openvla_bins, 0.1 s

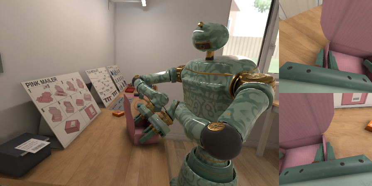R -42 168 796, -78 62 -10, -30 -24 92, 10. L 9 200 641, -79 61 -8, -30 -27 92, 15. Base. Camera 377, 5 -97 -24

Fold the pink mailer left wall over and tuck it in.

128 128 128 128 128 128 23 128 128 128 128 128 128 33 128 128 128
